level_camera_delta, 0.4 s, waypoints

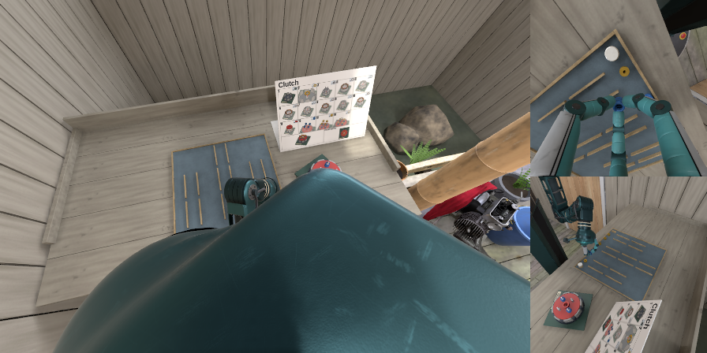R -5 681 234, -1 100 0, -78 -1 -62, 14, tips 0 -14 152, 13 8 152, -13 8 152. Base. Head -53 63. Camera 776, 0 89 46, 100 0 0

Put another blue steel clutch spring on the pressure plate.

R628483567500504499487t500505497i493495496m508495495 B500500500 E501500
